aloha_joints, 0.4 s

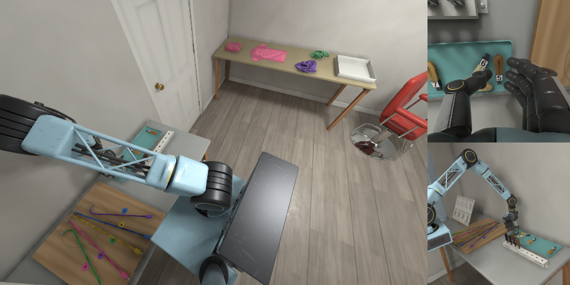R joints -23 58 -24 97 -136 -37 59, 741 98 61, -3 9 -100, -4 100 9, 26, tips 0 -26 176, 30 24 178, 0 24 178, -30 23 178. Torso joints 698. Base. Camera -24 142 968, 28 -50 -82, -87 -49 0
[-0.404, 1.008, -0.414, 1.685, -2.368, -0.652, 1.037, 0.17, 0.000, -0.026, 0.176, 0.030, 0.024, 0.178, 0.000, 0.024, 0.178, -0.030, 0.023, 0.178, 0.698, 0.000, 0.000, 0.000]

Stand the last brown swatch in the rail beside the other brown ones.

[-0.461, 1.073, -0.441, 1.644, -2.395, -0.606, 1.038, 0.17, 0.000, -0.026, 0.176, 0.030, 0.024, 0.178, 0.000, 0.023, 0.178, -0.030, 0.023, 0.178, 0.698, 0.000, 0.000, 0.000]
